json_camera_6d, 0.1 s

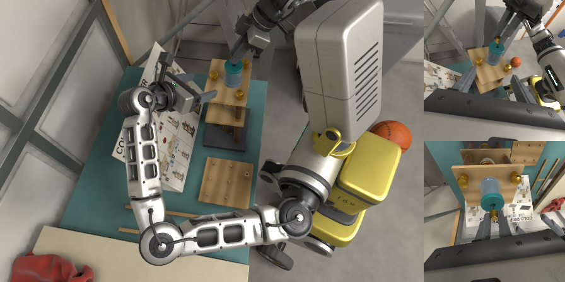R 63 -238 738, -46 42 78, 4 89 -46, 16. L -29 -148 702, 62 -32 72, 72 60 -35, 76. Base. Camera 971, -5 -45 -89
{"right": {"position": [0.063, -0.238, 0.738], "rotation": [0.888, 0.181, 0.423, 0.038, 0.888, -0.459], "gripper": 0.016}, "left": {"position": [-0.029, -0.148, 0.702], "rotation": [0.316, -0.732, -0.603, 0.721, 0.599, -0.348], "gripper": 0.076}, "base": [0.000, 0.000, 0.000]}

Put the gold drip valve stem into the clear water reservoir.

{"right": {"position": [0.063, -0.232, 0.750], "rotation": [0.889, 0.180, 0.422, 0.038, 0.887, -0.459], "gripper": 0.000}, "left": {"position": [-0.029, -0.147, 0.702], "rotation": [0.316, -0.732, -0.603, 0.721, 0.599, -0.348], "gripper": 0.076}, "base": [0.000, 0.000, 0.000]}
